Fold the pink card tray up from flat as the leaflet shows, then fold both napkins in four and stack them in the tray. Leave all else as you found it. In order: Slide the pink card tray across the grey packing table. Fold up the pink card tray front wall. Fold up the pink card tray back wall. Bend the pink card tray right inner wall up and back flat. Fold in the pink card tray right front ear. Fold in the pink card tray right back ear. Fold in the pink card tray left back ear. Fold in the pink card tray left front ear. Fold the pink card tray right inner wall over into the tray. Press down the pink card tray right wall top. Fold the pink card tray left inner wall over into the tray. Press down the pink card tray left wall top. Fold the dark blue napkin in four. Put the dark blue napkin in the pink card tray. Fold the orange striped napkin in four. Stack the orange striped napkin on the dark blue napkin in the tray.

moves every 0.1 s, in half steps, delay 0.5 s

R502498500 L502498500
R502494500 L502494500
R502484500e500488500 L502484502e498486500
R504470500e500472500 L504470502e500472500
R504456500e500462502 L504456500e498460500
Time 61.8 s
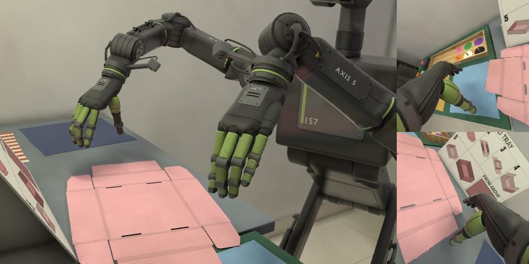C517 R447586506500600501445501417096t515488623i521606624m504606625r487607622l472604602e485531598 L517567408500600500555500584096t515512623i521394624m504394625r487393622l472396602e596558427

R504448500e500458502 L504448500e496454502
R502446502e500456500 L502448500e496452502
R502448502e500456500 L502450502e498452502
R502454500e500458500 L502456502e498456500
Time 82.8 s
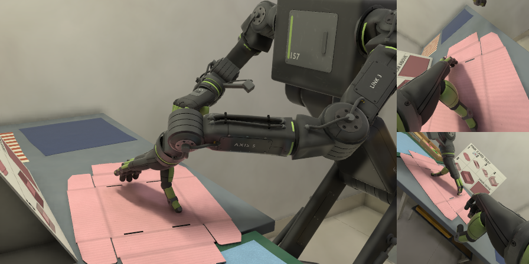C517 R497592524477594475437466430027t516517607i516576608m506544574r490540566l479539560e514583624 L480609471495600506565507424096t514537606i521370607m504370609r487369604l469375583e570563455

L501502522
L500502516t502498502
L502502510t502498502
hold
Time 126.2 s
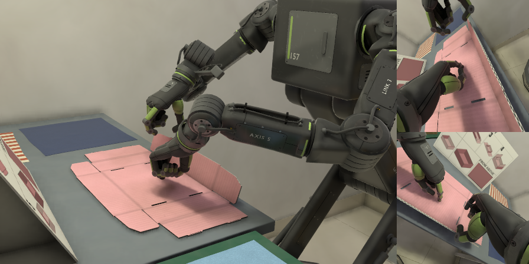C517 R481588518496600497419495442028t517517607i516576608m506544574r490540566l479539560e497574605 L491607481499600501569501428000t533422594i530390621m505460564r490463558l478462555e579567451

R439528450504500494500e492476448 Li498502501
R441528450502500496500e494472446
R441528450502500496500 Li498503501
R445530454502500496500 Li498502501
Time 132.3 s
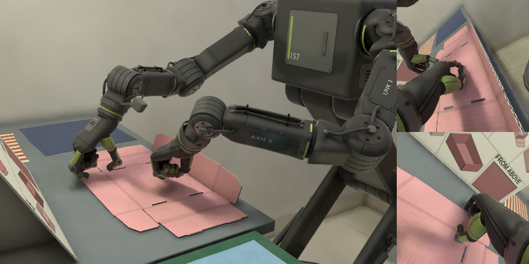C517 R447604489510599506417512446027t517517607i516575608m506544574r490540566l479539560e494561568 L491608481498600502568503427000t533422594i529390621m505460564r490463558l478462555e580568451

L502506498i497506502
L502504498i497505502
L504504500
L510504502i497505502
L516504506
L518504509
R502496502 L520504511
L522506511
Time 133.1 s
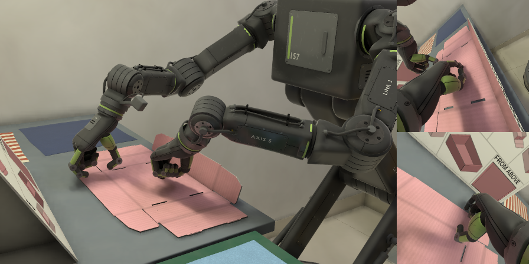C517 R447603489510599506417512446028t517517607i516576608m506544574r490540566l479539560e494561568 L491607481499600502568502427000t533422594i529390621m505460564r490463558l478462555e580568451

L522506513i501505502
L522506513
L522506513i502505502
L522506511i504505502
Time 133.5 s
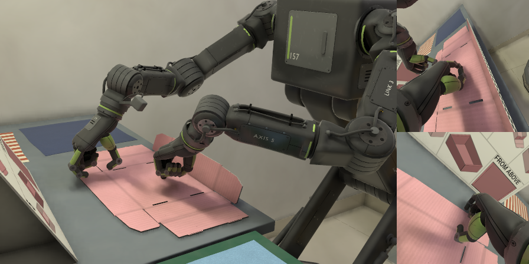C517 R447603489510599506417512446028t517517607i516576608m506544574r490540566l479539560e494561568 L493607482499600501569502428000t533422594i525390621m505460564r490463558l478462555e581568450

L522506513i503505502
L522506513i504505502
L522506513i504505501
L522506511i504504501
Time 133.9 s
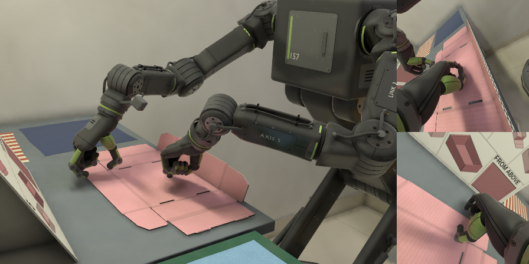C517 R447603489510599506417512446028t517517607i516576608m506544574r490540566l479539560e494561569 L497607485498600501569502428000t533422594i524390622m505460564r490463558l478462555e585570449

L520506509i503504501
L514506508i503504501
L510506506i502504501
hold
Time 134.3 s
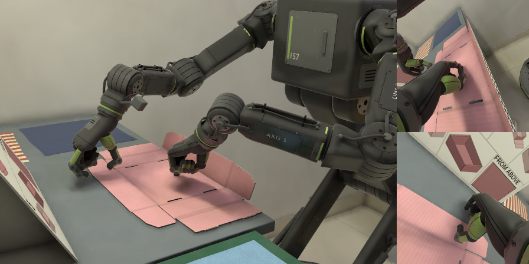C517 R447603489510599506417512446028t517517607i516576608m506544574r490540566l479539560e494561568 L501607487498600501569502428000t533422594i527391622m505460564r490463558l478462555e587571449

Li501503501
hold
Ri500501500 Li500503501
Rt513507503i500507502m500500505r500500501
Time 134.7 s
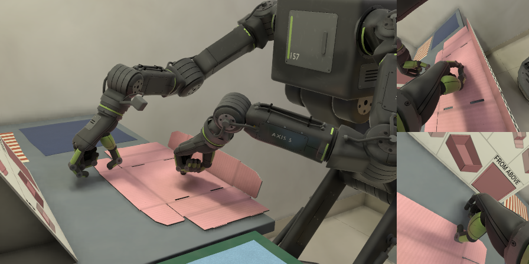C517 R447603489510599506417512446028t517517607i516576608m506544574r490540566l479539560e494561569 L504607489498600501569502428000t533422594i530391622m505460564r490463558l478462555e590571448

Rt538525501i501532507m498511532r500500517l500499504 Li499503501
Rt549545490i504548502m497554550r496527548l497508529
Rt537559475i509550489m498597527r493579545l487542543 Li499502501
Rt507560468i508534484m500595492r493597513l478576523
Rt488544474i506516488r497574483l482569498
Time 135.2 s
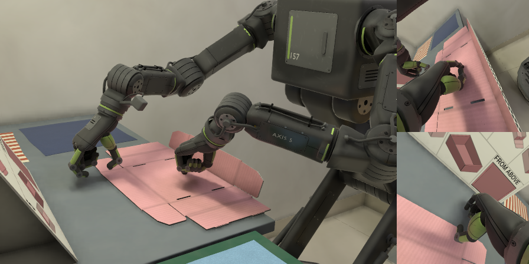C517 R447603489510599506417512446028t517517607i516576608m506544574r490540566l479539560e494561568 L504607489498600501569502428000t533422594i530391621m505460564r490463558l478462555e590571448

Rt490522485i503504496m501514489r500526486l493534488
Rt495506496i501491506m501496503r500504497l498510492
Rt501499501i499472511m500478513r501490507l500500499 Li499502501
Rt501496504i497452507m500455513r502468511l504486506
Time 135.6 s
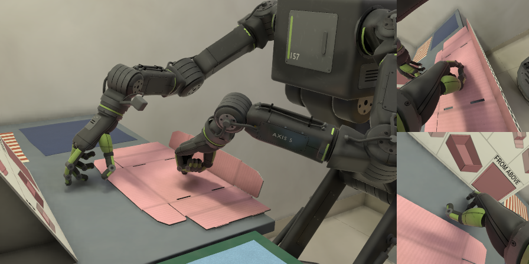C517 R447603489510599506417512446037t569560599i520625610m503597627r486569617l475549592e494561568 L504607489498600501569502428000t533422594i530391621m505460564r490463558l478462555e590571448

Rt502496503i498455498m500447501r503450505l509466507
Rt502495504m500459492r503454495l509459499
Rt502497503r501475493l506473495
Ri500496497l502489495
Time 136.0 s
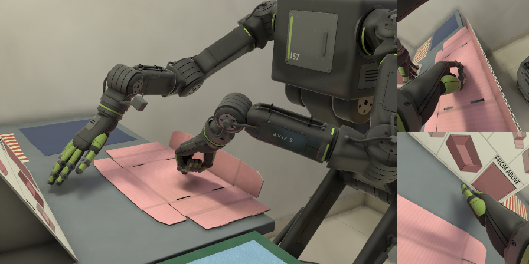C517 R447603489510599506417512446026t562602573i526638603m504648607r483639604l458615592e494561568 L504607489499600501569502428000t533422594i529390621m505460564r490463558l478462555e590571448

Rr500497498l501496497
L502504502
R502500504l500498498 L506494502496498498500
R506500506498496500500 L508480504496496498500
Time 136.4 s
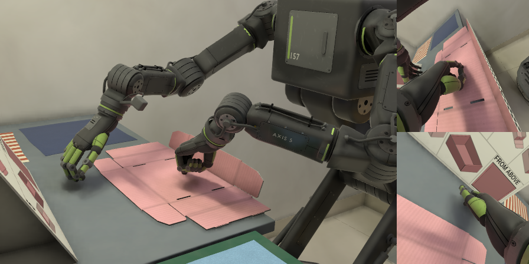C517 R447603489510599506417512446000t563597578i523585608m504590614r486588611l466582598e494561568 L504607489499600501569502428000t533422594i529390621m505460564r490463558l478462555e590571448

R508500510496494500500 L512462506498496498500
R510500512494494498500 L516448508500496498500i500499500
R510502512494492498500 L518444507500494500500i500498499
R510502512494492498500 L520448509498494500500
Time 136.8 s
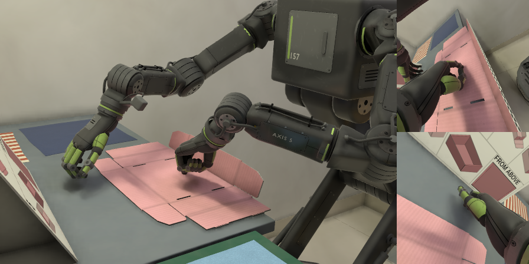C517 R447603489510599506417512446000t564596580i523581605m504584611r487578606l469569592e494561568 L504607489499600501569502428000t533422594i529390622m505460564r490463558l478462555e590571448

R510502512494492498500 L528456515
R510504512494492498500 L535462523
R510502512494492500500 L539470527
R510502512494492500500 L541476525
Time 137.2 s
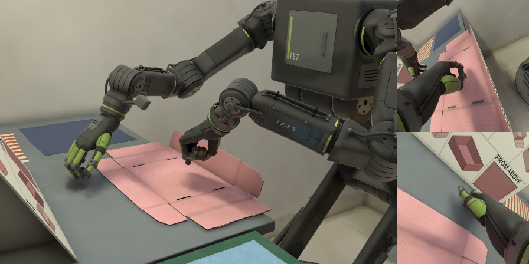C517 R448604491511599504419511442000t564596580i523581605m504584611r487578606l468569591e494563572 L507599490500600500572501430000t533422594i528391622m505460564r490463558l478462555e590569446

R510504512494492498500 L541490525
R510502512494492498500e497504522 L537504525
R510502512494492498500 L529512519
R508502512494494498500 L520512513
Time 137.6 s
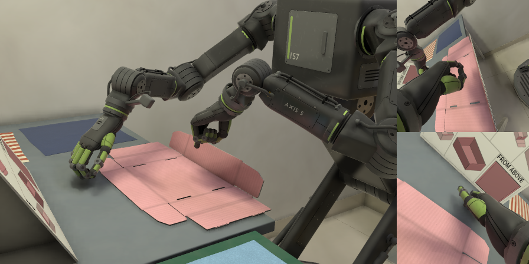C517 R450605493512599500423509437000t564596580i523581605m504584611r487578606l468569591e494566577 L513590494499600500573500432000t533422594i528390621m505460564r490463558l478462555e591567444

R508502508496494498500 L512510510
R506502506496496500500 L506510504
L504508502
R504498502 L504506502
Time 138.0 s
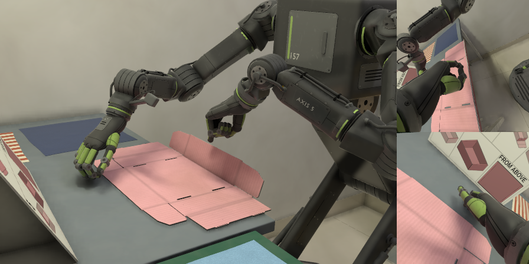C517 R452606495512599497427507432000t564596580i523581605m504584611r487578606l468569591e494568582 L521589499499600499573500432000t533422594i528390621m505460564r490463558l478462555e595568443

L506506504
L506506506
R500498502 L506504506
L506504506
